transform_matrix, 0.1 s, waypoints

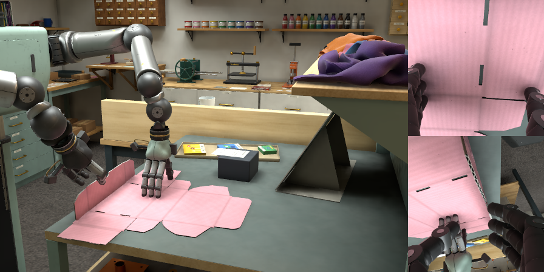R 520 -145 955, -6 63 -78, -99 5 12, 37, tips 0 -31 144, 23 24 147, 0 24 146, -23 24 147. L 601 79 867, 0 -1 -100, -11 99 -1, 126, tips 0 75 145, 23 -73 147, 0 -74 147, -23 -74 146. Base. Camera 1223 -973 1352, -40 88 -26, 91 41 0
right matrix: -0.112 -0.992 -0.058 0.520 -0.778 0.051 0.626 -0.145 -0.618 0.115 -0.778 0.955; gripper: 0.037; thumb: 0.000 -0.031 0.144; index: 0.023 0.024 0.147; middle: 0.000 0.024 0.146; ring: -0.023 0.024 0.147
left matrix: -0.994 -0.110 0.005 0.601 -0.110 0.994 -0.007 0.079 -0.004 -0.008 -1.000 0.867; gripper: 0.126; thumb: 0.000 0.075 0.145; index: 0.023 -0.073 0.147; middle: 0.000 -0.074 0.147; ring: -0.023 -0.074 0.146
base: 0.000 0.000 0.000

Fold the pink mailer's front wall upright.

right matrix: -0.765 -0.640 -0.072 0.596 -0.531 0.563 0.633 -0.174 -0.365 0.523 -0.770 0.949; gripper: 0.018; thumb: 0.000 -0.020 0.145; index: 0.023 0.017 0.147; middle: 0.000 0.017 0.146; ring: -0.023 0.017 0.147
left matrix: -0.995 -0.098 0.002 0.597 -0.098 0.995 0.007 0.079 -0.003 0.007 -1.000 0.852; gripper: 0.116; thumb: 0.000 0.070 0.147; index: 0.023 -0.071 0.148; middle: 0.000 -0.072 0.148; ring: -0.023 -0.072 0.147
